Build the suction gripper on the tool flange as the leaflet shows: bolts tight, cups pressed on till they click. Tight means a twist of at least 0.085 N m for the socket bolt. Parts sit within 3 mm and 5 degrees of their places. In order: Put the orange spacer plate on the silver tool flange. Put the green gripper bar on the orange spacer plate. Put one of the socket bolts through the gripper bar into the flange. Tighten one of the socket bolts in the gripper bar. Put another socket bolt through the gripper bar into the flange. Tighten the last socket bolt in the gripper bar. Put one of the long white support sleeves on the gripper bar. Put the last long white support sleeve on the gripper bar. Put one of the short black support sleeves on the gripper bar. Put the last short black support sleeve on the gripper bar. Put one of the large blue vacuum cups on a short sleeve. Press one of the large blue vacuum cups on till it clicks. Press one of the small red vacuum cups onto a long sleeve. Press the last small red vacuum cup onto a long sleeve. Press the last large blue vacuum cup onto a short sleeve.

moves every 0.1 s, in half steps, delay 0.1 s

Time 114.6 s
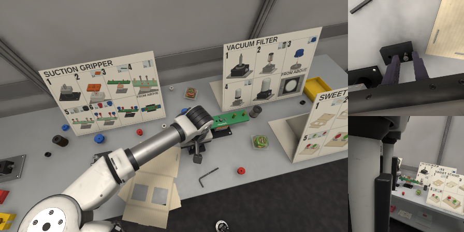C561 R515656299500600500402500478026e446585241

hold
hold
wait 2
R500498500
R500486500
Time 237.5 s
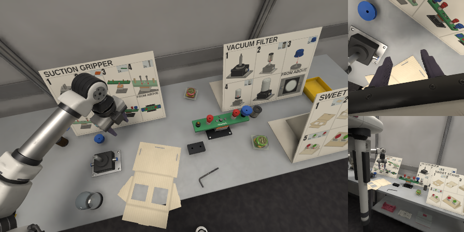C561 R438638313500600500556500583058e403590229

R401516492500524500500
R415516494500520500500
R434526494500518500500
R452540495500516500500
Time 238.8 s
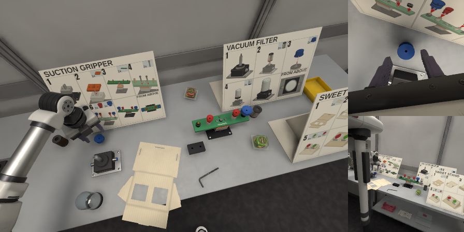C561 R414651312499600500574501567058e402598222

R502540500
R502546498
R500542500
R500532500
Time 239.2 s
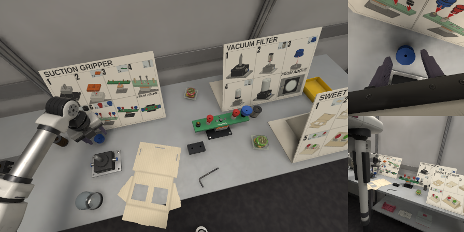C561 R414658311499600500574501567058e402601222

R500518500
hold
hold
R500500500500500498460
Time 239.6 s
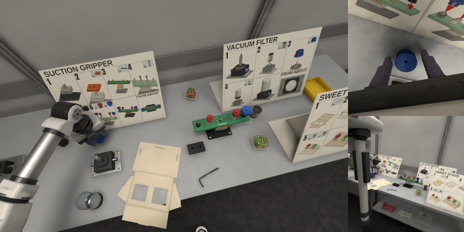C561 R414662311499600500574501567058e402603221

R500500500500500498460
R500500500500500500460
hold
hold
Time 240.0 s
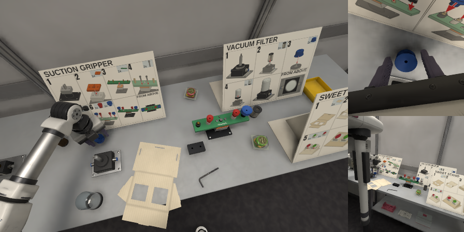C561 R414662311500600500574500567058e402603221

R500500500500500500460
R500500500500500500490
R500500500500500500490
R500498500500500500490
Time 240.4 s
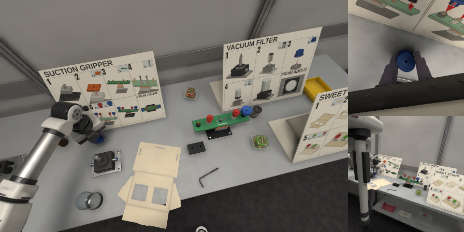C561 R414662311500600500574500567030e402603221

R500486500500500500490
R502470502500500500490
R509454502500498500490
R519444503500494500490
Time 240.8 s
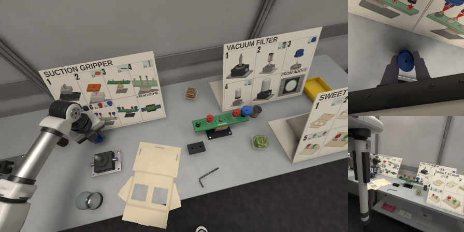C561 R414659311500600500574500567027e402602222

R539448501500492500490
R560460503500492500490e501488516
R578470505500490500490
R593474509500488500500
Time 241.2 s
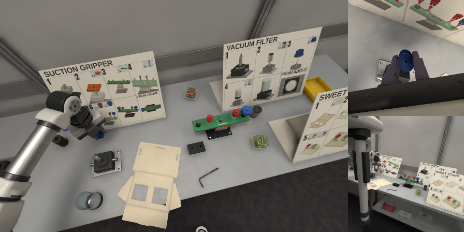C561 R421649312500600500571500570026e402597223

R605474508500486500500
R612472509500484500500
R614470509500484498500
R611470507500486498500
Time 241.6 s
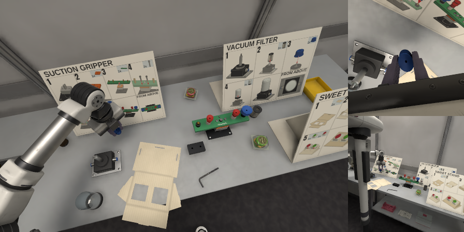C561 R442644313499600500564500577025e403594232

R613472507500486498500
R614472509500486500500
R614472509500486500500
R614472509500484500500
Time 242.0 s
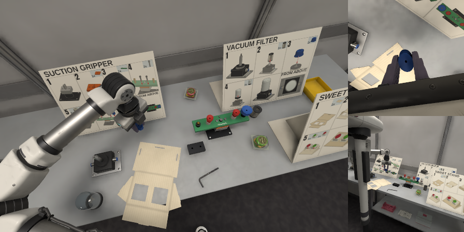C561 R465638315499600500556500583025e407588246

R614472509500484498500
R614472509500486498500
R612472509500486498500
R609472508502486500500
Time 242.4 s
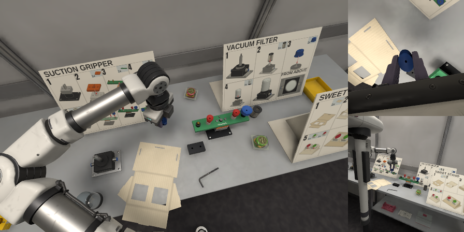C561 R489632316500600499546501589025e416582263

R601474507502486500500
R591478507500488500500
R576486506500490500500
R564496504500492500500
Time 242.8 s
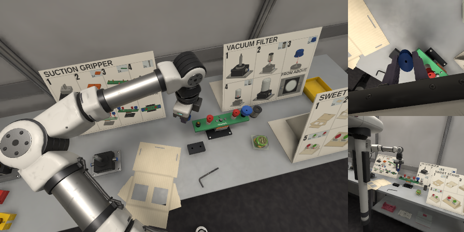C561 R510627317499600500537500593025e429575277

R545516504500492498500
R531534502500492498500
R515540501
R506534501
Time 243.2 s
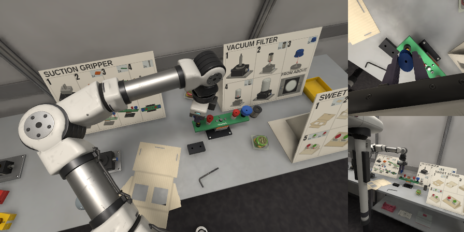C561 R520631318500600499531501595025e436575285

R500520500
R500506500502500500490
R500500500502500500490
R500500500500500500490
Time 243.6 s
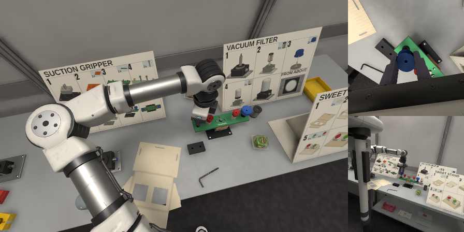C561 R521634318500600500531500595032e436576285

R498500500500500500490
R500500500500500500490
R500500500500500500490
R500500500500500500490
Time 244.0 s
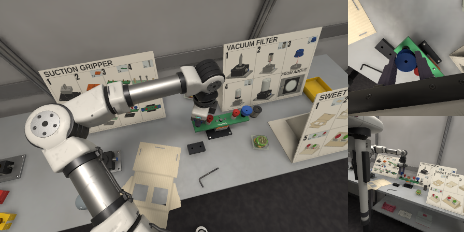C561 R521634318500600500531500595036e436576285

R500500500500500500490
hold
hold
R500508500
R500514500498500502500
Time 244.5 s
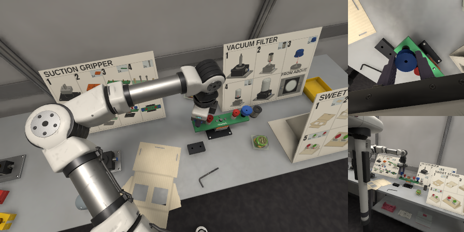C561 R521634318500600500531500595038e436576285

R500518498
R500514500
R500514500
R500514500
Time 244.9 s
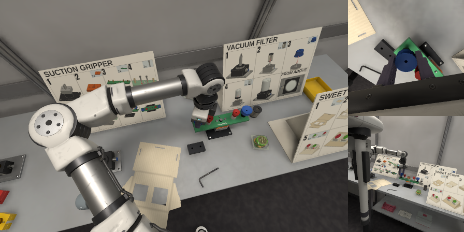C561 R521638318499600499531501595038e437578285

R502514500
R500516500
R500522500
R500526500
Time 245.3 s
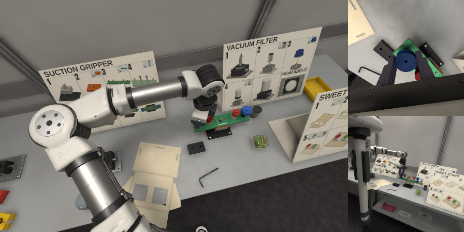C561 R521639318499600500531500595038e437578286

hold
hold
R500516500
R500506500
R500500500
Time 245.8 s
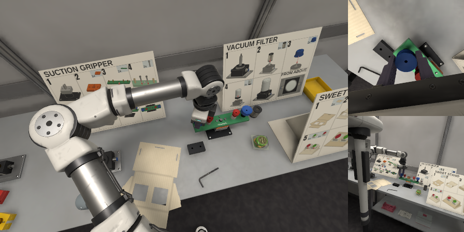C561 R521639318499600500531500595038e436578286

R500494500
hold
hold
R502494500498500500513
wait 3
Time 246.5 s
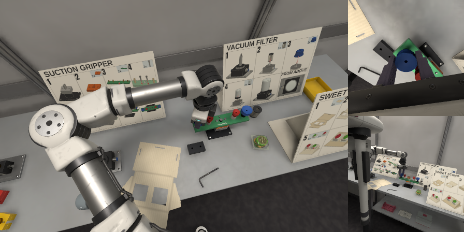C561 R521639318499600500531500595038e436578285

hold
hold
R498498500
R498490500
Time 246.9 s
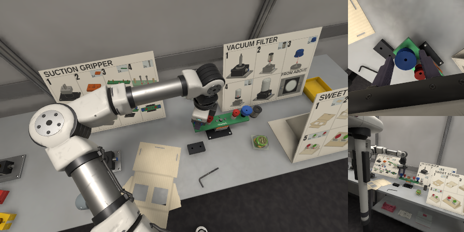C561 R521638318499600500531501595051e437578285

R500476500
R500462500
R500448500
R500436500
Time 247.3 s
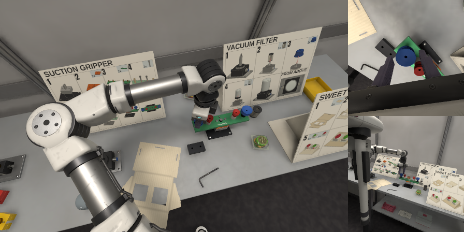C561 R521633318499600499531501595051e437576285

R502428500
R500432500
R500442500
R500458500
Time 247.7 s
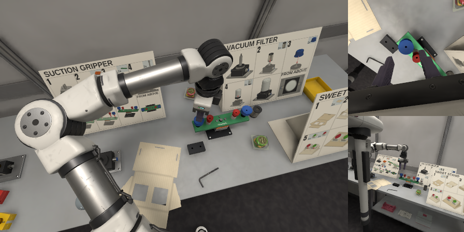C561 R521618318499600500531501595051e438568283

R500470500
R500484500
hold
hold
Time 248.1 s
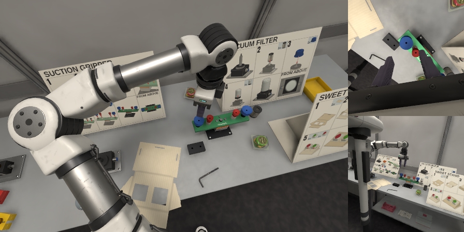C561 R521613318499600499531501595051e439566283

hold
hold
hold
hold
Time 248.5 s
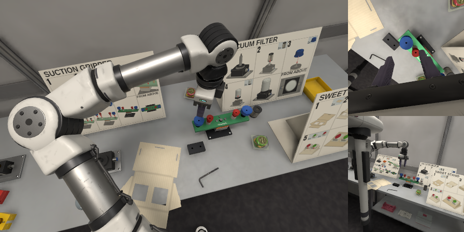C561 R521613318499600499531501595051e439566283

hold
hold
hold
hold
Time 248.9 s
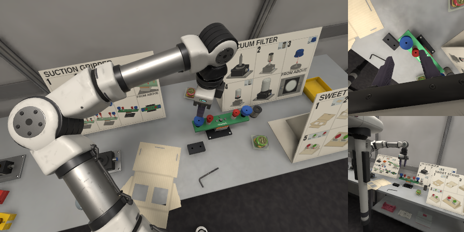C561 R521613318499600499531501595051e439566283

done
